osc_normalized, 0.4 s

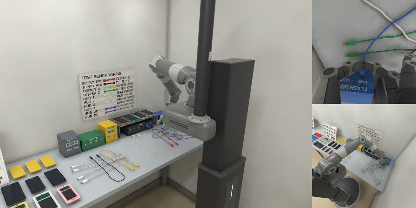R 621 -386 37, 23 -7 -97, 0 100 -7, 0, tips 0 -14 158, 30 116 164, 0 7 160, -30 117 164. Base. Camera -559 854 721, 71 -64 -30, -67 -74 1

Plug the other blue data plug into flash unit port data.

[0.012, -0.001, 0.000, -0.004, -0.005, -0.002, 1.00, 0.000, 0.000, 0.000, 0.000, 0.000, 0.000, 0.000, 0.000, 0.000, 0.000, -0.008, 0.007, 0.000, 0.000, 0.000]
